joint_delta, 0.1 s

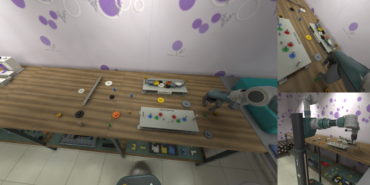R joints 60 100 -76 111 99 -37 -15, 428 -413 116, 1 1 -100, 94 35 2, 14, tips 15 26 124, 15 66 125, 7 43 74, -10 40 66, -21 39 60. Torso joints 672. Base. Camera 130 -12 592, 67 -5 -74, -7 -100 0

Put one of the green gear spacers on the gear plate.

R505485485429599478345496t500502499i500499500m499500500r500500501l500499500
